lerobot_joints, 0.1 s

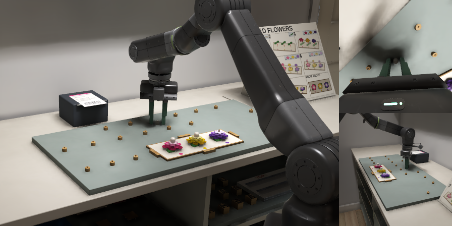R joints 37 58 51 0 70 36, 550 -453 31, 0 0 -100, -96 -28 0, 26. Torso joints 377. Base. Camera 119 992 597, 25 -91 -34, -96 -28 5
{"j1.pos": 37.2, "j2.pos": 58.4, "j3.pos": 51.4, "j4.pos": 0.1, "j5.pos": 70.1, "j6.pos": 36.2, "grip.pos": 23, "t1.pos": 376.8, "forward.pos": 0.0, "left.pos": 0.0, "turn_left.pos": 0.0}

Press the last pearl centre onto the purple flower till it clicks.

{"j1.pos": 37.2, "j2.pos": 58.4, "j3.pos": 51.4, "j4.pos": 0.2, "j5.pos": 70.0, "j6.pos": 36.1, "grip.pos": 0, "t1.pos": 376.8, "forward.pos": 0.2, "left.pos": 0.1, "turn_left.pos": 0.0}
